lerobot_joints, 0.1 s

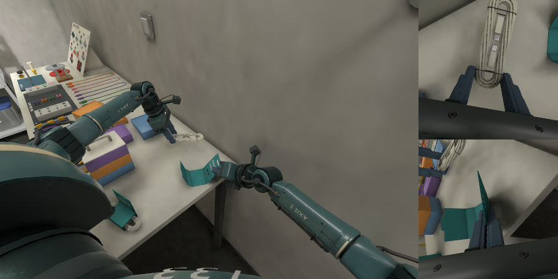R joints 51 -5 -78 60 -108 29 21, 478 245 48, 20 81 -55, 55 -56 -62, 1. L joints 40 55 -31 63 -101 81 -65, 521 468 72, 20 -29 -94, -84 -54 -1, 40. Torso joints 429. Base. Head 31 41. Camera 101 44 565, 64 39 -66, 52 -85 0
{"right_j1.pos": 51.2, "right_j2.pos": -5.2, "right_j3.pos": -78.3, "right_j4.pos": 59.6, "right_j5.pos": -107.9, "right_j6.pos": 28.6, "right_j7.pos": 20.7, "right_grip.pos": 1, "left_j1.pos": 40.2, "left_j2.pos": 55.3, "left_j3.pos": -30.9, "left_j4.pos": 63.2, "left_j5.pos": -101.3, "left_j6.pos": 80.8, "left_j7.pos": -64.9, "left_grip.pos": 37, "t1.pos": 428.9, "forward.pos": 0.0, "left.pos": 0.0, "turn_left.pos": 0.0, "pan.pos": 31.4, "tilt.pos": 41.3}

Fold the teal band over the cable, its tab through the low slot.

{"right_j1.pos": 51.2, "right_j2.pos": -5.4, "right_j3.pos": -78.6, "right_j4.pos": 59.2, "right_j5.pos": -108.3, "right_j6.pos": 28.7, "right_j7.pos": 20.8, "right_grip.pos": 0, "left_j1.pos": 42.7, "left_j2.pos": 54.0, "left_j3.pos": -32.6, "left_j4.pos": 62.2, "left_j5.pos": -100.4, "left_j6.pos": 84.8, "left_j7.pos": -73.4, "left_grip.pos": 30, "t1.pos": 428.7, "forward.pos": 0.1, "left.pos": 0.0, "turn_left.pos": 0.0, "pan.pos": 31.4, "tilt.pos": 41.3}
